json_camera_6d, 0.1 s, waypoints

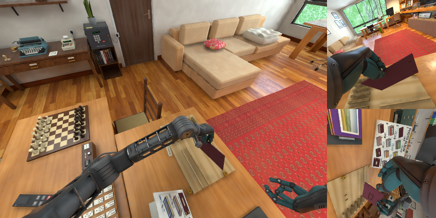R 417 293 476, -46 -13 88, -69 68 -26, 22, tips 15 28 124, 23 65 125, 6 66 125, -10 40 66. L 226 166 636, 28 73 63, -81 53 -25, 0, tips 15 -40 124, 24 -53 126, 6 -54 125, -10 -42 56. Base. Camera 817, 0 -66 -75
{"right": {"position": [0.417, 0.293, 0.476], "rotation": [0.561, 0.727, 0.397, -0.690, 0.675, -0.260], "gripper": 0.022, "thumb": [0.015, 0.028, 0.124], "index": [0.023, 0.065, 0.125], "middle": [0.006, 0.066, 0.125], "ring": [-0.010, 0.040, 0.066]}, "left": {"position": [0.226, 0.166, 0.636], "rotation": [0.514, 0.437, -0.738, -0.810, 0.530, -0.250], "gripper": 0.000, "thumb": [0.015, -0.040, 0.124], "index": [0.024, -0.053, 0.126], "middle": [0.006, -0.054, 0.125], "ring": [-0.010, -0.042, 0.056]}, "base": [0.000, 0.000, 0.000]}

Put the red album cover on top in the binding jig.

{"right": {"position": [0.395, 0.296, 0.491], "rotation": [0.502, 0.753, 0.426, -0.741, 0.628, -0.238], "gripper": 0.022, "thumb": [0.015, 0.028, 0.124], "index": [0.023, 0.065, 0.125], "middle": [0.006, 0.066, 0.125], "ring": [-0.010, 0.041, 0.066]}, "left": {"position": [0.248, 0.183, 0.628], "rotation": [0.515, 0.414, -0.751, -0.799, 0.550, -0.245], "gripper": 0.000, "thumb": [0.017, -0.057, 0.118], "index": [0.022, -0.043, 0.122], "middle": [0.005, -0.046, 0.122], "ring": [-0.010, -0.042, 0.057]}, "base": [0.000, 0.000, 0.000]}
